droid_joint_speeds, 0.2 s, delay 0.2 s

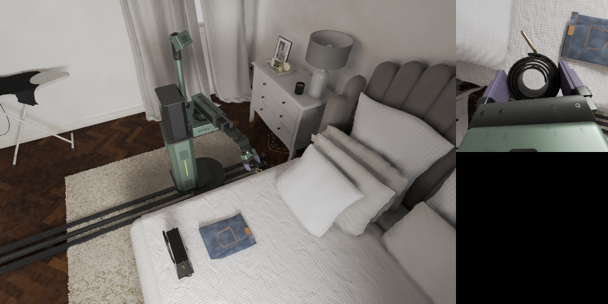R joints 79 59 59 6 -55 -10, 184 -609 423, 19 -54 -82, -94 -33 0, 85. Torso joints 603. Base. Camera -449 -1575 1756, 29 62 -73, 91 -42 0

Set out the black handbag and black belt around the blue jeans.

[0.35, 0.075, 0.075, -0.10, 0.01, 0.12, 0.20, 0.002, 0.000, 0.000, 0.00]
